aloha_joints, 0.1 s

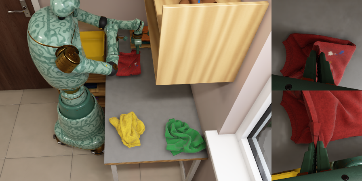R joints 52 -11 -70 89 154 146 31, 372 107 910, 16 -4 -99, -18 -98 1, 4. L joints 54 13 -45 82 97 -131 -98, 514 86 910, -3 -16 -99, -17 -97 16, 5. Torso joints 355. Base. Camera 188 -1258 2193, 14 61 -78, 97 -23 0
[0.944, 0.235, -0.778, 1.425, 1.702, -2.279, -1.708, 0.04, 0.909, -0.188, -1.223, 1.555, 2.686, 2.540, 0.537, 0.04, 0.355, 0.000, 0.000, 0.000]

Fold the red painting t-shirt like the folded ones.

[0.909, 0.244, -0.761, 1.406, 1.641, -2.232, -1.782, 0.00, 0.853, -0.223, -1.208, 1.490, 2.659, 2.465, 0.546, 0.00, 0.355, 0.000, 0.000, 0.000]
